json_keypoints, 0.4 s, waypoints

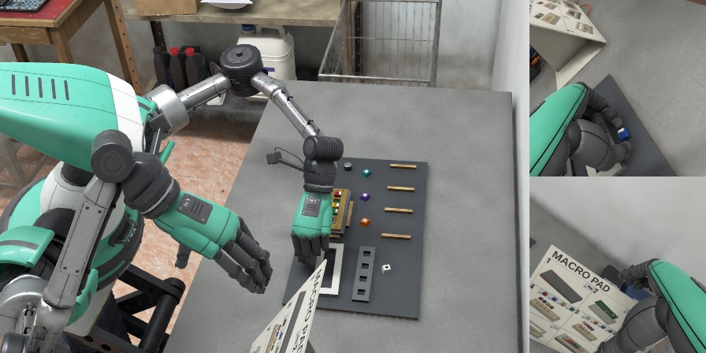R 469 -279 387, 0 0 -100, 100 0 0, 96, tips 15 -12 123, 21 106 124, 4 106 125, -13 107 122, -28 104 102. L 489 92 24, 0 0 -100, 10 100 0, 10, tips 15 -29 124, 15 -65 126, 6 -43 75, -10 -40 66, -21 -39 59. Base. Camera 743 -859 1077, -25 72 -65, 97 24 -10
{"right": {"points": [468.6, -279.1, 507.0, 410.6, -278.8, 387.0, 526.6, -279.0, 387.0], "thumb": [14.9, -12.0, 123.1], "index": [21.1, 105.6, 124.2], "middle": [3.9, 106.3, 125.3], "ring": [-12.5, 106.7, 121.6], "little": [-28.1, 104.4, 102.2]}, "left": {"points": [488.5, 91.7, 144.2, 490.5, 107.0, 24.3, 487.5, 76.7, 24.2], "thumb": [14.5, -28.6, 124.4], "index": [15.4, -64.8, 125.6], "middle": [6.5, -43.5, 74.5], "ring": [-9.6, -40.2, 65.7], "little": [-21.3, -39.2, 59.4]}, "base": [0.0, 0.0, 0.000]}

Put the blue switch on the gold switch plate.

{"right": {"points": [468.6, -279.1, 507.0, 410.6, -278.8, 387.0, 526.6, -278.9, 387.0]}, "left": {"points": [488.3, 91.6, 144.2, 490.1, 102.8, 24.2, 487.9, 80.9, 24.2], "thumb": [14.5, -33.6, 124.4], "index": [15.4, -58.7, 125.6], "middle": [5.7, -43.6, 74.0], "ring": [-9.7, -40.4, 65.4], "little": [-20.7, -39.3, 59.0]}}
